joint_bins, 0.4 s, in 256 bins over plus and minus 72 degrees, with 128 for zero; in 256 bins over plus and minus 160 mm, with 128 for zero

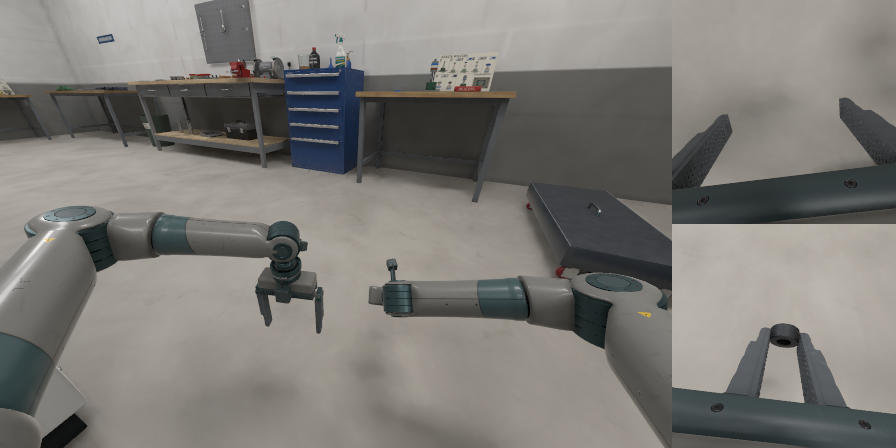R joints 82 23 -106 102 -149 72 -83, 734 -68 187, 71 0 -71, 0 -100 0, 32. L joints 94 41 -102 114 89 -80 72, 547 189 241, 0 0 -100, -1 -100 0, 128. Torso joints 25. Base. Head 9 29. Camera 143 14 777, 87 13 -48, 15 -99 0

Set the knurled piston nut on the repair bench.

128 128 128 128 128 128 128 41 128 128 128 128 128 128 128 254 128 233 131 127 128 128
